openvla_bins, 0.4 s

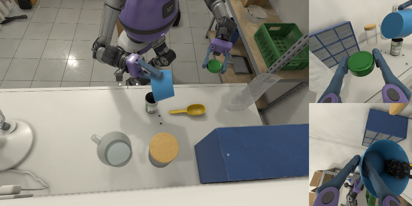R 16 -95 599, 87 42 -25, 5 44 89, 3. L 249 -150 697, -33 91 -25, -94 -32 10, 63. Camera 742, 5 -45 -89

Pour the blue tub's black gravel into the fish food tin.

128 141 123 160 126 123 1 128 128 128 128 128 128 137
